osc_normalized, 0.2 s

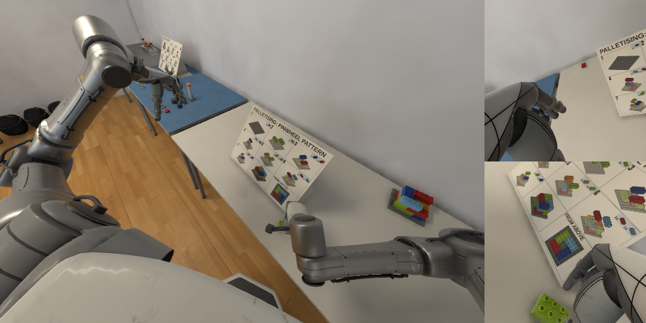R 415 -23 53, 0 0 -100, 99 15 0, 30, tips 13 18 134, 17 83 135, 7 47 80, -11 44 71. L 494 459 366, 0 0 -100, -100 0 0, 104, tips 9 10 133, 25 -112 135, 7 -113 135, -11 -113 131. Base. Camera 126 34 665, 61 27 -75, 40 -91 0

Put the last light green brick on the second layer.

[0.002, 0.015, -0.049, 0.000, 0.000, 0.000, 0.60, 0.000, 0.045, -0.006, 0.003, -0.054, 0.001, 0.000, 0.000, 0.000, 0.000, 0.000, 0.000, 0.000, 0.000, 0.000, 0.000, 0.000, 0.000, -1.00, 0.000, 0.000, 0.000, 0.000, 0.000, 0.000, 0.000, 0.000, 0.000, 0.000, 0.000, 0.000, 0.000, 0.000, 0.000]
